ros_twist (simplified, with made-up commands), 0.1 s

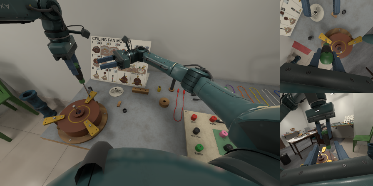R 578 5 253, -14 99 0, 99 14 1, 48. L 560 112 254, 0 0 -100, -99 15 0, 32. Base. Head -18 46. Camera 106 -25 507, 66 -22 -72, -32 -95 0

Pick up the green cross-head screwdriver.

right_twist: {linear: {x: 0.000, y: 0.000, z: 0.000}, angular: {x: 0.00, y: 0.00, z: 0.00}}
right_gripper: {position: 0.048}
left_twist: {linear: {x: -0.002, y: 0.003, z: -0.007}, angular: {x: -0.01, y: 0.00, z: 0.08}}
left_gripper: {position: 0.000}
cmd_vel: {linear: {x: 0.000, y: 0.000}, angular: {z: 0.00}}
head: {pan: 0.00, tilt: 0.00}
